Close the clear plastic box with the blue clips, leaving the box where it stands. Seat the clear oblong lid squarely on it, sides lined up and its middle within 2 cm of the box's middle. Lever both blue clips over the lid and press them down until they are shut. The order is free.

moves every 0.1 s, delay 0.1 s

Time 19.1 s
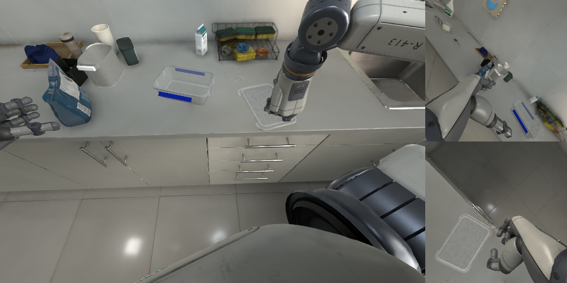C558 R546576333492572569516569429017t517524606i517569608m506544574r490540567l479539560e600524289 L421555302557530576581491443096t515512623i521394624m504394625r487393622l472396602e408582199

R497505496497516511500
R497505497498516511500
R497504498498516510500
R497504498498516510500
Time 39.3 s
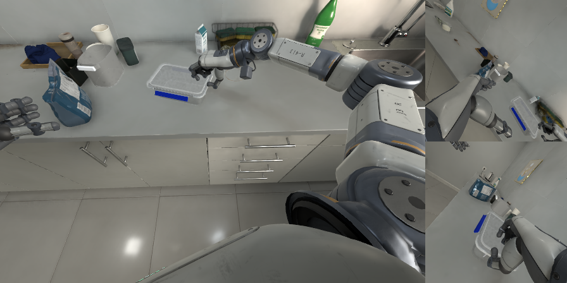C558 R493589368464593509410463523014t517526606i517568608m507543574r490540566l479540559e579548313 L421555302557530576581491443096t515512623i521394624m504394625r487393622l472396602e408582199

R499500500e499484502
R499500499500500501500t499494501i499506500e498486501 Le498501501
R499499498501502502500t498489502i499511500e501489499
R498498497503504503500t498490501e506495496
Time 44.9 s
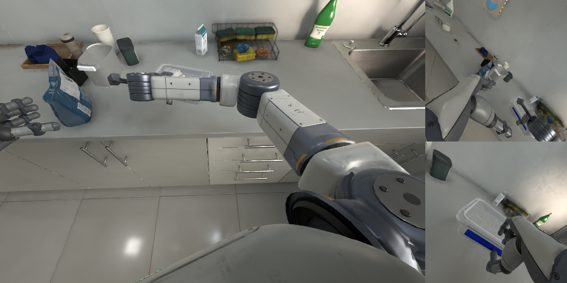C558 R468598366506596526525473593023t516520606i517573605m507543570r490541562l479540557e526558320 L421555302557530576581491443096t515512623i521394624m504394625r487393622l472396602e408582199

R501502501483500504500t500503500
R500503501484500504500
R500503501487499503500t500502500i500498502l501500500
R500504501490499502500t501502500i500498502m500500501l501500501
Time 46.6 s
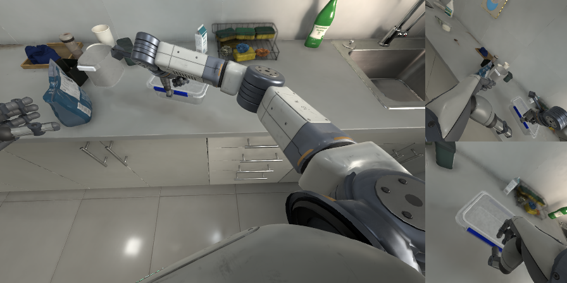C558 R468596367498600498525502597010t517529605i518564605m507543571r490541563l479540557e527555321 L421555302557530576581491443096t515512623i521394624m504394625r487393622l472396602e408582199

R501498500t500497501m500500503l500499503
R501490500i499504503r500500502l500500502
R500483500i499504502
R500485499i500501500
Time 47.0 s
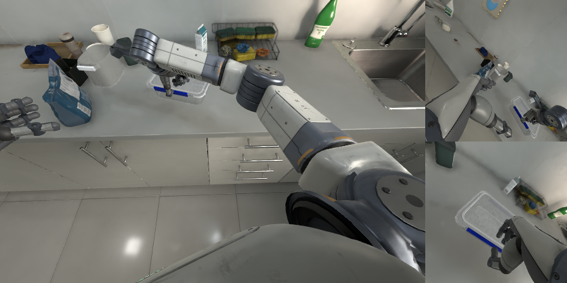C558 R468594366499600497526503597014t517526606i517567608m507543574r490541565l478539559e527554321 L421555302557530576581491443096t515512623i521394624m504394625r487393622l472396602e408582199

R500493500l501500500
hold
hold
R499506500503500499500
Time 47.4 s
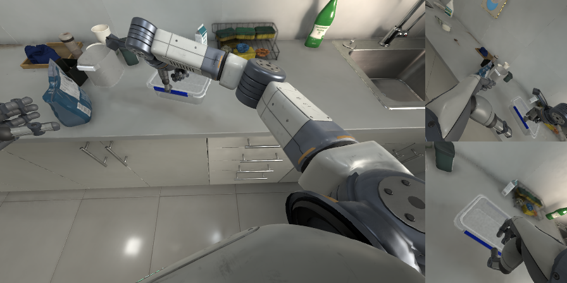C558 R468591366499600497526503597015t517526606i517568608m507543574r490541566l479539560e526552321 L421555302557530576581491443096t515512623i521394624m504394625r487393622l472396602e408582199

R498511501506500497500
R498513501505500497500e498503499
R499512500504500499500
R501509500504500500500
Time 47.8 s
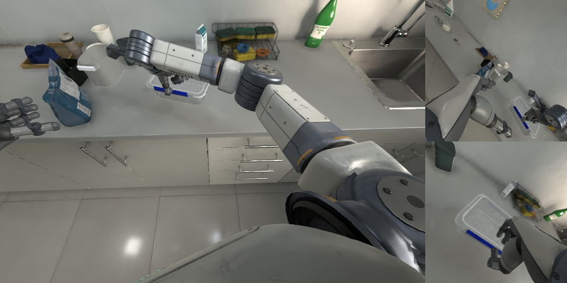C558 R468594367502600502525497597015t517526606i517568608m507543574r490541566l479539560e526554320 L421555302557530576581491443096t515512623i521394624m504394625r487393622l472396602e408582199

R500506499503500499500
R500504499
Ri500500501
hold
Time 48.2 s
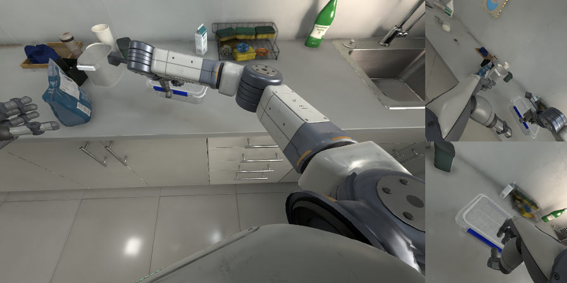C558 R468596367503600507526492596015t517526606i517568607m507543574r490541566l479539560e526554320 L421554302557530576581491443096t515512623i521394624m504394625r487393622l472396602e408582199

Rt500505500i500496501
hold
Rt500499500i500496501
Rt500498500i500496501
Ri500496501
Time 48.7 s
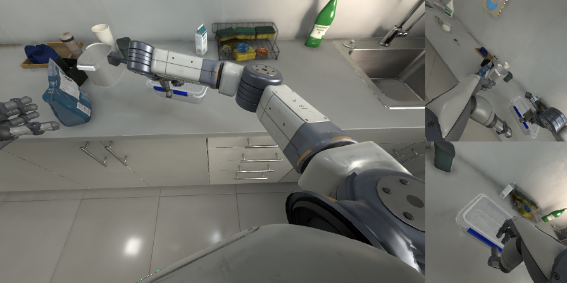C558 R468596367503600507526492596011t517528607i518565607m507543574r490541566l479539560e526554321 L421554302557530576581491443096t515512623i521394624m504394625r487393622l472396602e408582199

R500504500i500496501
Ri500496501
Ri500496501
Ri500496501
Ri500496501
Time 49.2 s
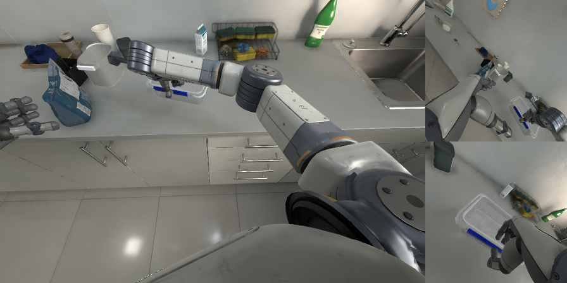C558 R468596367503600507526492596010t517526607i518559607m507543574r490541566l479539560e526554320 L421554302557530576581491443096t515512623i521394624m504394625r487393622l472396602e408582199

Ri500496501
hold
Ri500497501
Rt500503499i500499500
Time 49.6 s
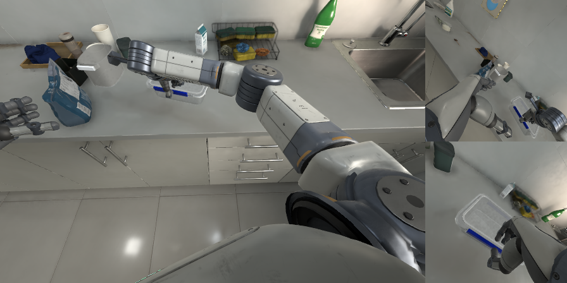C558 R468596367503600507526492596009t517526607i519555607m507543574r490541566l479539560e526554320 L421554302557530576581491443096t515512623i521394624m504394625r487393622l472396602e408582199

Rt501510497i501494497m500500498r500500498l500500498
Rt502517493i503488492m500500497r500500497l500500497
R500504499t502520491i504483489m500500497
Rt502517491i504483488m500500497r500500497l501500497
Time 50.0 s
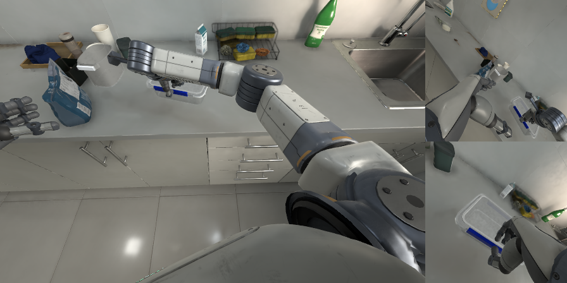C558 R468596367503600507526492596004t517530606i519555607m507543573r490541564l479539558e526554321 L421554302557530576581491443096t515512623i521394624m504394625r487393622l472396602e408582199

Rt502518490i504480487m500500497r500500497
Rm500500497l501501498
Rm500500497r500500497l500500498
Ri504479485m500500497l500500498
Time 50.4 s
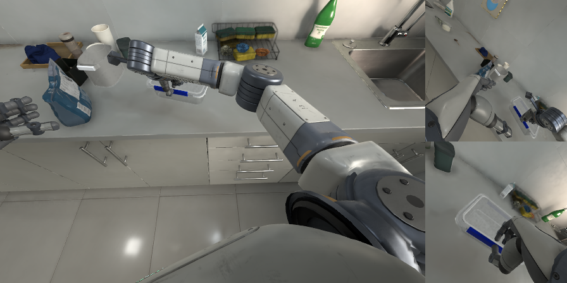C558 R468595367503600507526492596002t518532607i519556608m507543569r491540561l479540555e526554321 L421554302557530576581491443096t515512623i521394624m504394625r487393622l472396602e408582199

Rm500500497r499500497l500500498
Rm500500497l500501498
Rm500500497r499501498
Ri504480485m500501498l500501499
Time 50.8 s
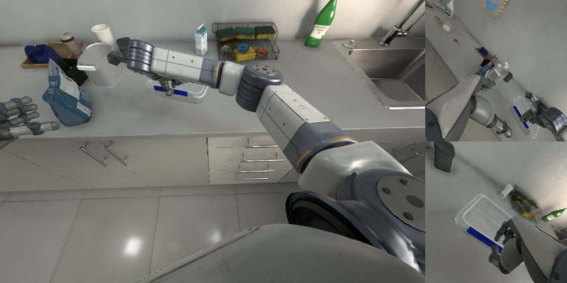C558 R468595367503600507526492596002t518533607i519556608m507544565r490540558l479540553e526554321 L421554302557530576581491443096t515512623i521394624m504394625r487393622l472396602e408582199

Rr500501499l500501499
Rm500501499r500501499
Rr500502499
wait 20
Rt501517489
hold
hold
Ri504479484
hold
hold
Ri504479484
hold
hold
R500504500t500509495i502488493
R500503500t501500500i500499500
R500502500t500498500i500502500
R500501500t500495501i500504500
R500498500t499490500i499513499m500499503r500499502l500499501
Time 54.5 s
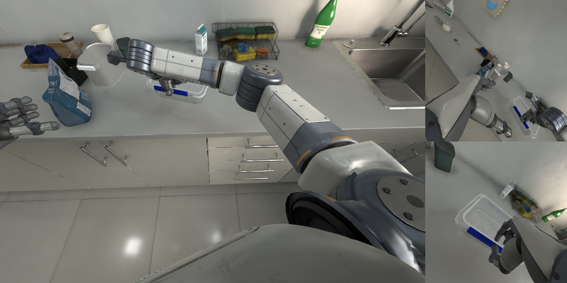C558 R465599365503600507524493597003t518532607i519556608m507545563r490543556l478542551e524558320 L419558299556530577583491444096t515512623i521394624m504394625r487393622l472396602e409585196

R501492502500499501500i498514500m500499507r500498504l500499504
R503481507502498504500t500498499i499510500m500499509r500499503l500499503
R505475512503496507500t500502499i499502500r500499506l501499505
R504483509502497506500i500498500m499500505l500500503
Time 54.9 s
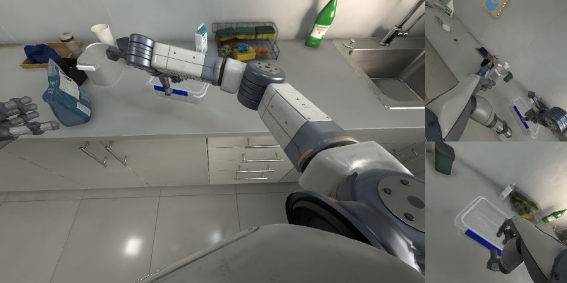C558 R465595366501600508522492597018t517523607i517569608m507543569r490541559l478540554e526557320 L419558299556530577583491444096t515512623i521394624m504394625r487393622l472396602e409585196

R502495503r500499505l500500503
Rt500501500r500500502l500500502
Rm500500501r500500502
R500500500l501499502
Rt510505503i499511506m500499506r500499502
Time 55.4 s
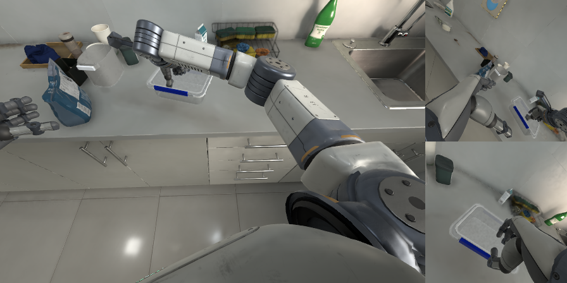C558 R466591368495599509520492598014t517526607i517568608m506543574r490540565l478540558e529555321 L419558299556530577583491444096t515512623i521394624m504394625r487393622l472396602e409585196

Rt532519503i501534510m499511533r500498515l501499506
Rt546537494i509561499m498554551r496523547l496508530
Rt542551480i514563482m500606523r490574549l484543544
Rt521545477i512544477m501598496r488603515l469576522
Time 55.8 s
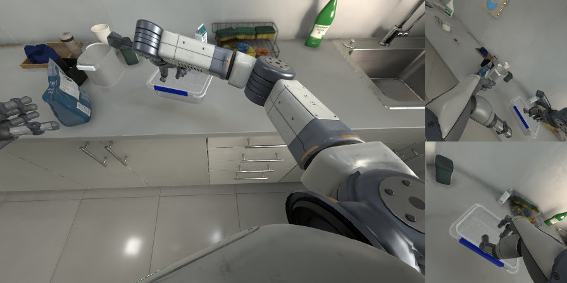C558 R466591368495599509520492598028t556550608i521615616m504570621r489546599l480541578e529555321 L419558299556530577583491444096t515512623i521394624m504394625r487393622l472396602e409585196

Rt505528483i510518485m501559476r491584485l474572497
Rt497512493i506506492m501518484r496542475l487543481
Rt499505496m500508490r499514486l499516487
Rt499502499m500505494l501508492
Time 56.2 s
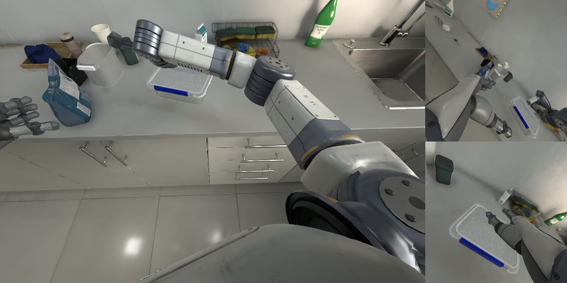C558 R466591368495599509520492598048t569586588i534645595m506653603r477645598l450618588e529555321 L419558299556530577583491444096t515512623i521394624m504394625r487393622l472396602e409585196

Ri500498503m500499501r500501499l502502499
R500499502i498485515m500485515r501489511l503492508
R501498506i498486515m500486514
R502495511i498486513m500484514r501490510l502491508
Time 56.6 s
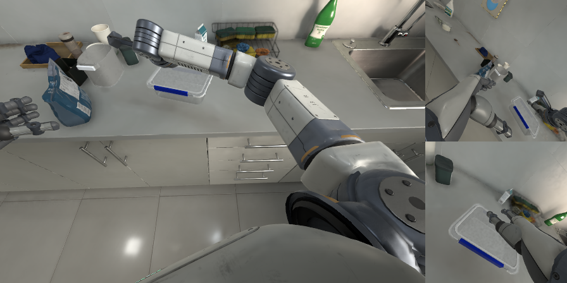C558 R466590369495599509520492598040t569588587i533637602m506648608r478641601l452618589e529555321 L419558299556530577583491444096t515512623i521394624m504394625r487393622l472396602e409585196

R504493517i497484511m500483512r501488510l503489508
R506492522i499492505m500490507r501494505l502493506
R507493524500499501500i498490505m500488507r501494504l502491506
R506496524501499502500i499489505m500488506r501491505l502490506
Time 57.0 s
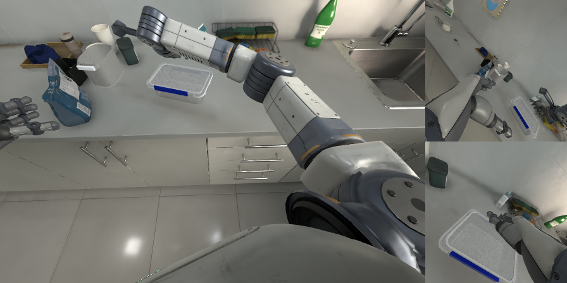C558 R471584380495599509522492597023t568588587i531621614m506630621r479629611l456606599e530549322 L421554302557530576581491443096t515512623i521394624m504394625r487393622l472396602e408582199

R506500524502499503500i498488505m500488505r501489506
R506503524502498504500i498488505m500488504r501488506l502491504
R507505523502498504500i498488503m500488503r502488505l502492503
R506505522502498504500i499488503m500487503r502488505l502492502
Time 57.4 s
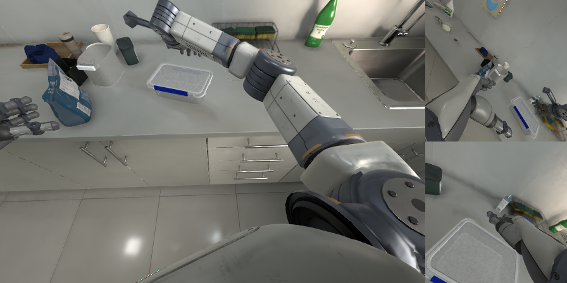C558 R470588387490599510518492598009t568588587i529608620m505616627r480617618l458596604e528552322 L419558299556530577583491444096t515512623i521394624m504394625r487393622l472396602e409585196

R506505522502498505500i499489502m500487503r502487504l502492502
R506505522502498505500i499488501m500487502r501487503l502491501
R507505523502498504500i498489501m500487501r501488502l503491501
R506505521501498504500i498489500m500488500r501487502l503491501
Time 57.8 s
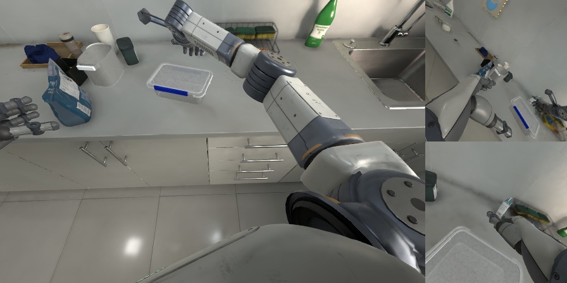C558 R472590397483598512515491598000t568588587i527593623m505599630r483601623l461585606e528553322 L419558299556530577583491444096t515512623i521394624m504394625r487393622l472396602e409585196

R505504519501498504500i498488500m500488500r502487501l503490501
R504504515502498503500i499489499m500487499r502487501l502490500
R502502511502499502500i499489498m500487499r502488500l502491499
R501501505i499490498m500488498r501488499l502491499
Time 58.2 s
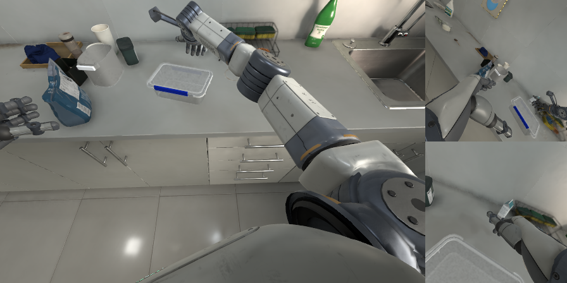C558 R474591405478597513513490599000t568588587i525578622m505583630r485585624l464573607e525552321 L419558299556530577583491444096t515512623i521394624m504394625r487393622l472396602e409585196

R500500502i498489497m500488497r501489498l503491498
Ri498489497m500489497r501489498l503491498
R500500500i499490496m500489496r501489497l503491497
Rm500491497r501489497l502491497
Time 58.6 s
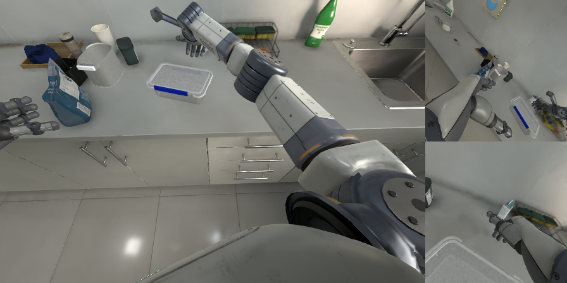C558 R474592406477596514513489599000t569588587i523565619m505569626r486571622l468562605e524552320 L419558299556530577583491444096t515512623i521394624m504394625r487393622l472396602e409585196

Rr501490496l502492497
Rm500499500r500499500l500499500
Rt499501499i499498500m500499499r500499499l500499500
Rt498502499i499497499m500498499r500498499l500499499
Rt497502499m500498499
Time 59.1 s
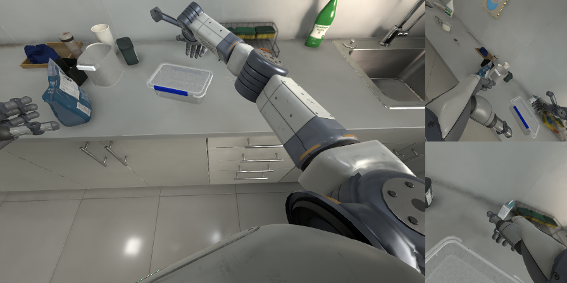C558 R474592406477596514513489599000t568588587i523560616m505562624r487562620l469555603e524552321 L419558299556530577583491444096t515512623i521394624m504394625r487393622l472396602e409585196

Rt496503499m500498499
Ri500501500m500499500r501498499l500499500
Rt496503499m500501500
Rm500501500
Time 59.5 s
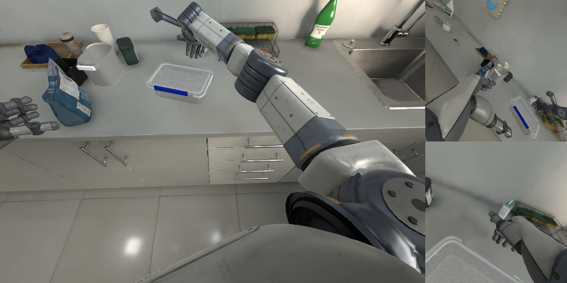C558 R474592406477596514513489599000t564591586i522558616m505560623r487559618l470553601e524552321 L419558299556530577583491444096t515512623i521394624m504394625r487393622l472396602e409585196

Rm500501500r500499500
Rt501500500
Rt502499500
Rt502498500m500501500
Rt502498501
Rt502498501
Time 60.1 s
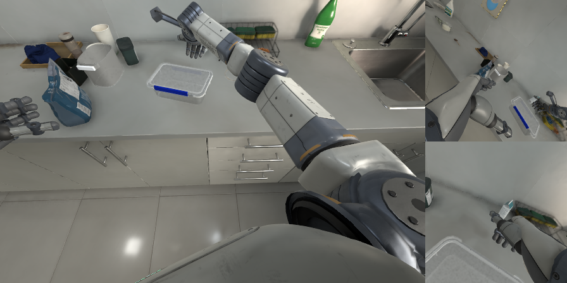C558 R474592406477596514513489599000t563592585i522559616m505561623r488557618l470552601e524552321 L419558299556530577583491444096t515512623i521394624m504394625r487393622l472396602e409585196

Rt502498501i500501501
Rt502499500
Rt502499500
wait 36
R500508500
R500517500
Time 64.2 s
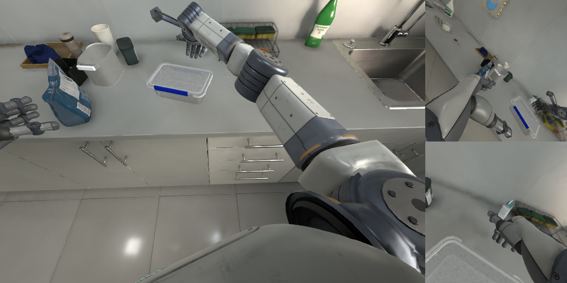C558 R474592406477596514513489599000t567589586i522560617m505561623r488557618l470552601e524552321 L419558299556530577583491444096t515512623i521394624m504394625r487393622l472396602e409585196

R501524499
R501526499
R501525499
R499523498
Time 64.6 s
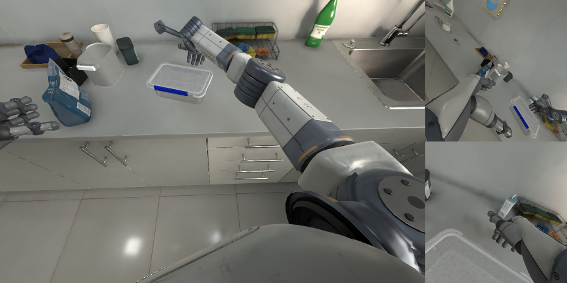C558 R474600406477596514513489599000t567589586i522560617m505561623r488557618l470552601e524556320 L419558299556530577583491444096t515512623i521394624m504394625r487393622l472396602e409585196

R499518496
R499513495
R499508492e511505502
R497504489
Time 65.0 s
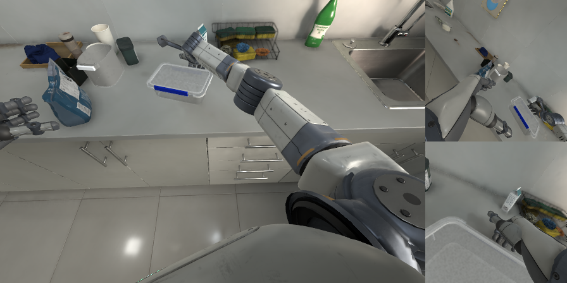C558 R474609404477596514513489599000t567589586i522560617m505561623r488557618l470552601e524561319 L419558299556530577583491444096t515512623i521394624m504394625r487393622l472396602e409585196

R497502487
R497500488
R498499490
R498498492
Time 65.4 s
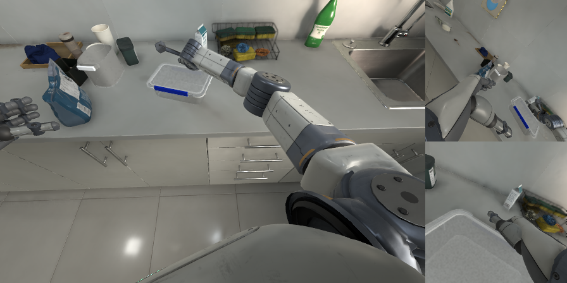C558 R476606401477596514515489598000t567589586i522560617m505561623r488557618l470552601e532559321 L421554302557530576581491443096t515512623i521394624m504394625r487393622l472396602e408582199

R498497495
R500495500
R501493503
R501492505
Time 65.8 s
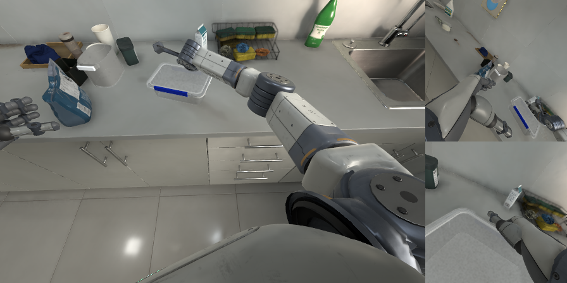C558 R476605399477596514515489598000t567589586i522560617m505561623r488557618l469552601e534559321 L421554302557530576581491443096t515512623i521394624m504394625r487393622l472396602e408582199

R501492506
R501491506
R501491505
R501491504
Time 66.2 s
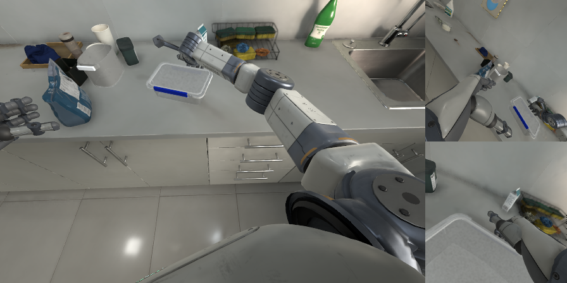C558 R476602401477596514515490598000t567589586i522560617m505561623r488557618l469552601e532557321 L421554302557530576581491443096t515512623i521394624m504394625r487393622l472396602e408582199

R501491503
R500490501
R499490499
R500491499
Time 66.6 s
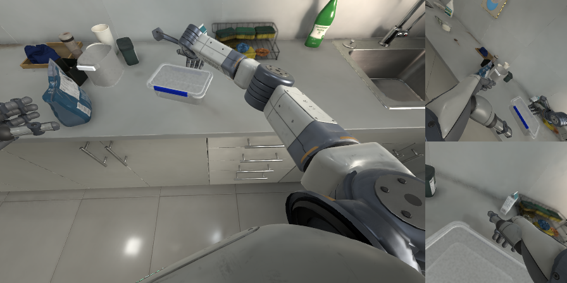C558 R477598402477596514515489598000t567589586i522560617m505561623r488557618l469552601e532555321 L421554302557530576581491443096t515512623i521394624m504394625r487393622l472396602e408582199

R500493498
R499494497
R499493497
R500492499
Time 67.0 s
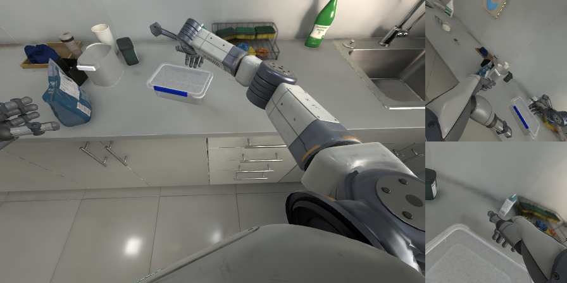C558 R476594401477596514515489598000t567589586i522560617m505561623r488557618l469552601e533554322 L421554302557530576581491443096t515512623i521394624m504394625r487393622l472396602e408582199

R501492503
R501490506
R501482505
R500476500
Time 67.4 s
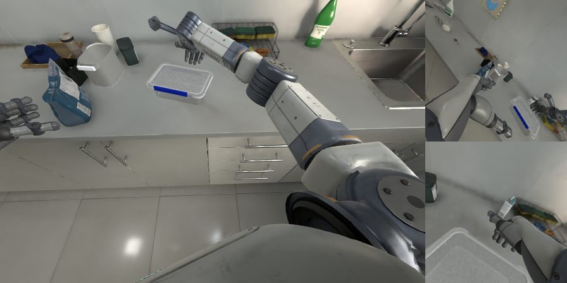C558 R477591402477596514515489598000t567589586i522560617m505561623r488557618l469552601e532552322 L421554302557530576581491443096t515512623i521394624m504394625r487393622l472396602e408582199

R498479495
R497484492
R498492494
R500497498e503496501
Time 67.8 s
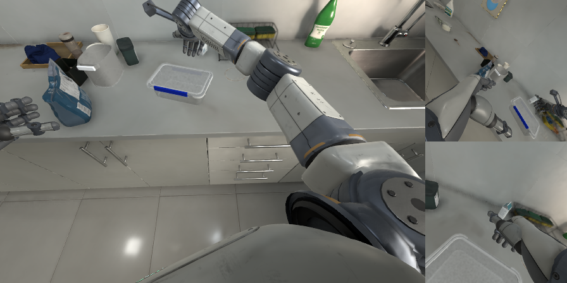C558 R476582401477596514515489598000t567589586i522560617m505561623r488557618l469552601e533549323 L421554302557530576581491443096t515512623i521394624m504394625r487393622l472396602e408582199

hold
hold
hold
hold
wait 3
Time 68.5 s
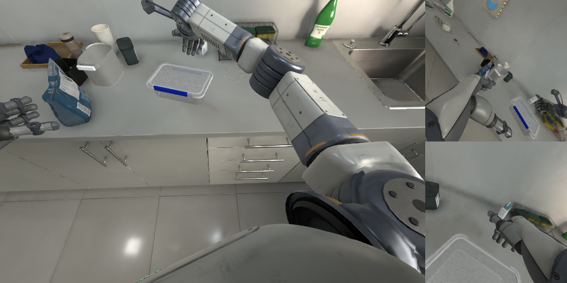C558 R476581400477596514515489598000t567589586i522560617m505561623r488557618l469552601e533548323 L421554302557530576581491443096t515512623i521394624m504394625r487393622l472396602e408582199

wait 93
Lt511493502i500495498m500498500
Lt543468499i502485493m500490498r500495498l499499499
Lt559437483i504470481m500476494r498486495l496494496
Lt546414463i505471479m500462483r496472485l492487489
Lt502413452i504476478m500465480r496470480l490485487
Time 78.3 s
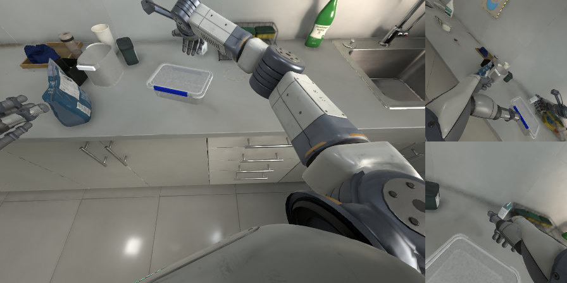C558 R476581400477596514515489598000t567589586i522560617m505561623r488557618l469552601e533548323 L421554302557530576581491443089t555485623i523380617m504383624r487388620l471396602e408582199

Lt484443466i502486485m501483488r497479484l492487487
Li501494493m501491492r498489490l495492492
Lt490490494i501497496m500496495r499495495
Lt493495498i500500499m500496496l499497496
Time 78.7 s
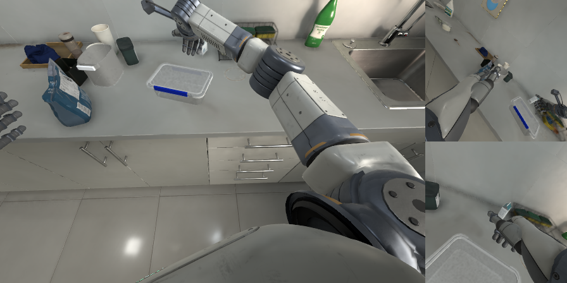C558 R476581400477596514515489598000t567589586i522560617m505561623r488557618l469552601e533548323 L421554302557530576581491443031t562401577i526358599m504351606r483358600l462381591e408582199

Li500500499l499498497
Lt498499500l499498497
Lt501501500i501496495
Lt501501500l500499499
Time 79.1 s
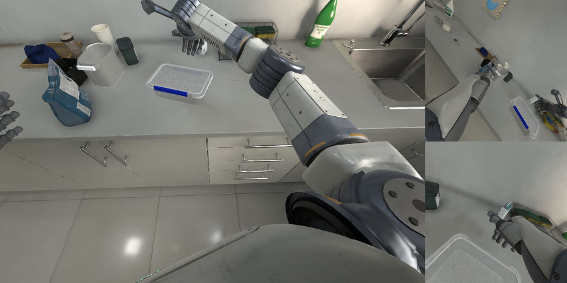C558 R476581400477596514515489598000t567589586i522560617m505561623r488557618l469552601e533548323 L421554302557530576581491443027t556396574i526361603m504346602r482355598l460378586e408582199

L501501502500501501500t499500500
L504502505499502503500t499499500
L507505511498504506500i500497496
L511507517497507510500
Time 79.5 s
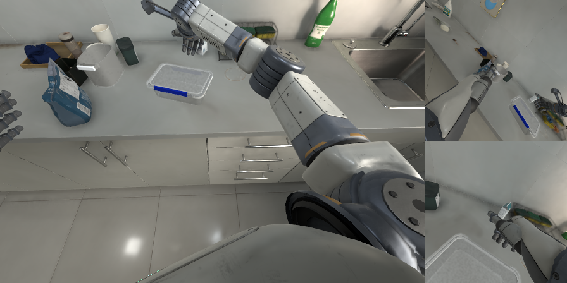C558 R476581400477596514515489598000t567589586i522560617m505561623r488557618l469552601e533548323 L422555303558532575581492442029t556396575i527359601m504346602r482355598l460377585e407581199

L513509521496509513500
L515511523496510514500
L516511523496510514500
L516511523495510514500
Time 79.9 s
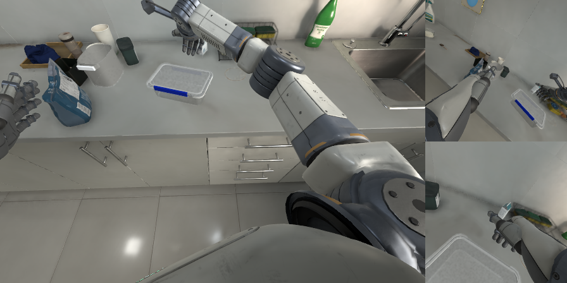C558 R476581400477596514515489598000t567589586i522560617m505561623r488557618l469552601e533548323 L427559311560546566573502432028t555396574i526359601m504347602r482355598l460377585e399572206

L516511523495510514500
L517511524496511514500
L518511524496511514500
L518511523496510515500
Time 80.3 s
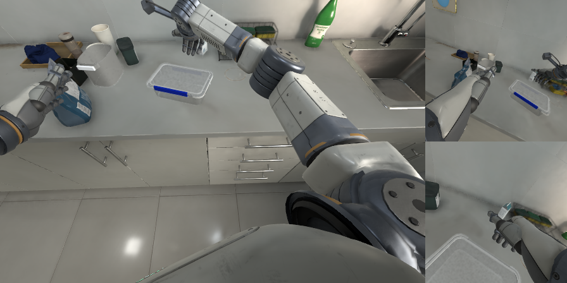C558 R476581400477596514515489598000t567589586i522560617m505561623r488557618l469552601e533548323 L434565321558562553560511421028t555396574i526359601m504347602r482355598l460377585e397571221

L518512523496510515500
L517512524495510514500
L517511523495510514500
L518511523496510514500
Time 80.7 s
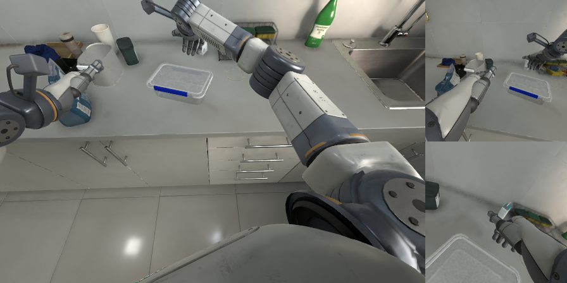C558 R476581400477596514515489598000t567589586i522560617m505561623r488557618l469552601e533548323 L441571330550577539544516412028t555396574i526359601m504347602r482355598l460377585e399572237

L517512523496510514500
L518512524496511514500
R501503502 L518512523496510514500
R502508504 L518512523496510513500
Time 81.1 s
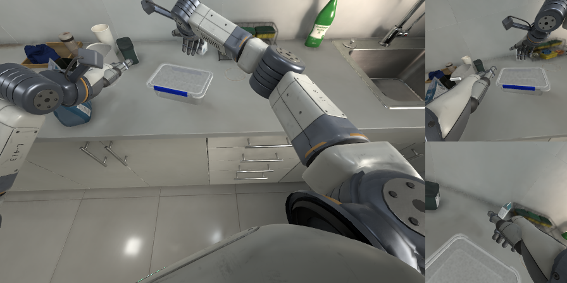C558 R476581400477596514515489598000t567589586i522560617m505561623r488557618l469552601e533548323 L448577340537589527526518405028t555396574i526359601m504347602r482355598l460377585e405569252

R502514506 L518515524496509512500
R503520508500501501500 L519518526497508511500e523498527
R504524508 L520520526498507510500
R503526505 L521523526498505508500
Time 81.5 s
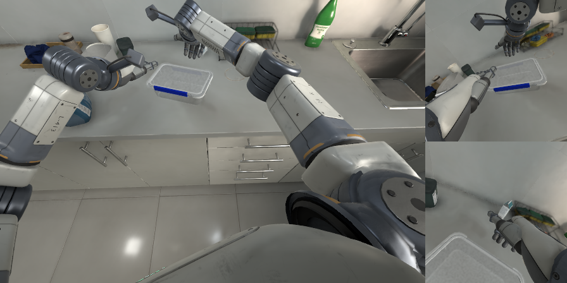C558 R477587403477596514516490598000t567589586i522560617m505561623r488557618l469552601e532550322 L456583351523596517509515402028t555396574i526359601m504347602r482355598l460377585e413567265

R501527503 L518523524499504506500
R500527502 L513520518500503504500
R500525500499500500500 L507517511500501502500
R500522498498500500500 L503515504
